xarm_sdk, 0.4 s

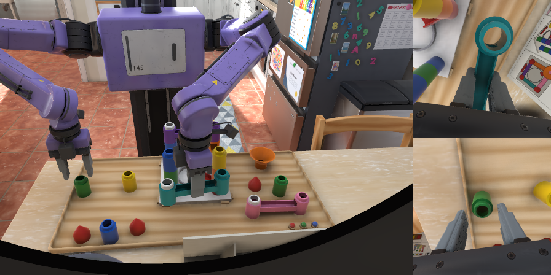R 434 -243 824, 0 0 -100, 0 100 0, 50. L 599 50 872, 1 0 -100, 100 8 1, 25. Base. Camera 1100 -37 1349, -81 18 -55, 20 98 2
right.set_servo_cartesian([433.7, -243.0, 824.0, -180.0, 0.0, -179.9])
right.set_gripper_position(448)
left.set_servo_cartesian([599.0, 50.4, 871.8, 179.5, 0.2, 94.8])
left.set_gripper_position(226)
base.move(0.0, 0.0, 0.0)

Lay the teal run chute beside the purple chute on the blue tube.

right.set_servo_cartesian([433.5, -242.9, 824.2, -180.0, 0.0, -179.9])
left.set_servo_cartesian([551.6, 38.7, 954.8, 180.3, 0.1, 125.0])
left.set_gripper_position(2)
base.move(0.1, 0.0, 0.0)
